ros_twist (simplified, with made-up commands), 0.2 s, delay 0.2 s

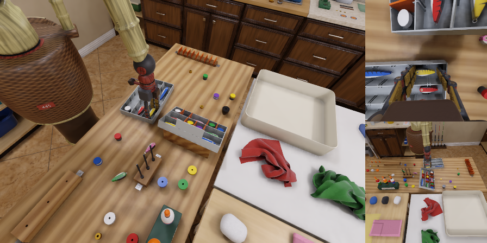R 327 420 26, 0 0 -100, 70 -71 0, 61. Base. Camera 880 292 707, -52 29 -81, 43 90 5

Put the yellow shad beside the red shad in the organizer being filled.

twist: {linear: {x: 0.000, y: 0.000, z: 0.000}, angular: {x: 0.00, y: 0.00, z: 0.00}}
gripper: {position: 0.076}
cmd_vel: {linear: {x: 0.000, y: 0.000}, angular: {z: 0.00}}
